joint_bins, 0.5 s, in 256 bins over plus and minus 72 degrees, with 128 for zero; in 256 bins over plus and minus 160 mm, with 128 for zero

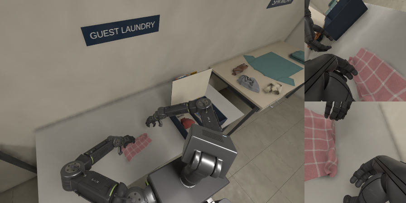R joints 85 37 -115 94 80 -35 6, 520 -103 105, -7 -14 -99, 55 82 -16, 24, tips 13 22 104, 18 58 105, 3 59 105, -10 60 102, -23 62 92. L joints 81 47 -115 101 102 -27 -44, 457 117 88, 5 0 -100, -12 99 0, 58, tips 13 -4 104, 18 -74 106, 4 -75 105, -11 -76 102, -23 -76 91. Torso joints 805. Base. Camera 29 197 1116, 55 -32 -77, -46 -89 5

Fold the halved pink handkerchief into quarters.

114 127 138 136 77 117 193 83 128 122 129 128 131 129 128 129 129 128 128 128 128 128 128 126 140 140 123 143 113 101 182 128 128 128 128 128 128 128 128 128 128 128 128 128 128 128 128 128 128 128
